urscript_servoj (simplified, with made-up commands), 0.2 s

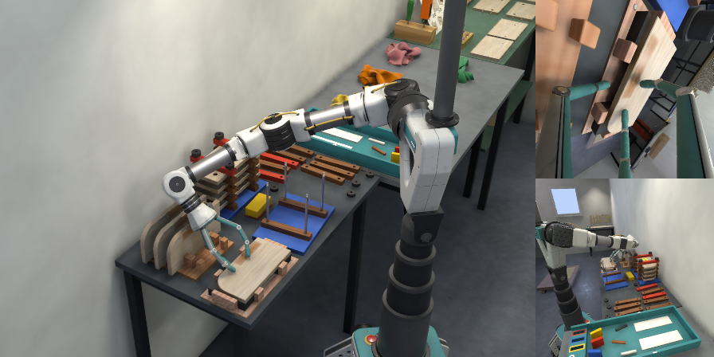R joints 74 13 -88 35 -63 99 63, 550 8 49, -56 40 -73, -51 53 68, 68, tips 0 -38 200, 34 20 200, -36 22 200. Torso joints 359. Base. Camera 608 1574 1437, -8 -82 -57, -100 10 0
servoj([1.2831, 0.2347, -1.5358, 0.6142, -1.0949, 1.7195, 1.1079])
rq_move(156)
set_thumb([0.000, -0.038, 0.200])
set_index([0.034, 0.020, 0.200])
set_middle([-0.036, 0.022, 0.200])
set_torso([0.359])
set_base([0.000, 0.000, 0.0000])

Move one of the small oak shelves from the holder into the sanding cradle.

servoj([1.2998, 0.2463, -1.5304, 0.6429, -1.0914, 1.7283, 1.1332])
rq_move(149)
set_thumb([0.000, -0.040, 0.200])
set_index([0.035, 0.020, 0.199])
set_middle([-0.044, 0.023, 0.200])
set_base([0.000, 0.000, 0.0001])
